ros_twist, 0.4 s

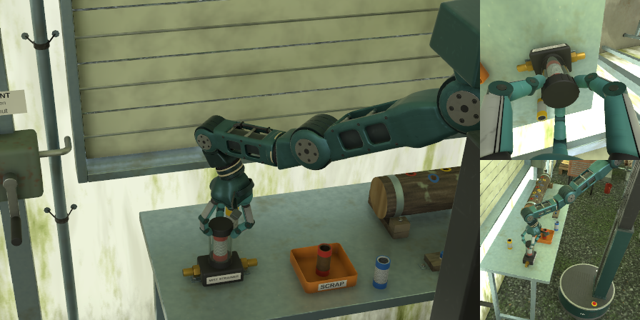R 473 340 146, 13 17 -98, 59 78 21, 48, tips 0 -33 151, 27 16 151, -28 16 152. Base. Camera -963 665 1254, 82 -21 -53, -23 -97 2

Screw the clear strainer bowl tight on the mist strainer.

twist: {linear: {x: 0.000, y: 0.002, z: -0.001}, angular: {x: -0.01, y: 0.01, z: -2.07}}
gripper: {position: 0.033}
thumb: {thumb_x: 0.000, thumb_y: 0.000, thumb_z: 0.000}
index: {index_x: 0.000, index_y: 0.000, index_z: 0.000}
middle: {middle_x: 0.000, middle_y: 0.000, middle_z: 0.000}
cmd_vel: {linear: {x: 0.000, y: 0.000}, angular: {z: 0.000}}
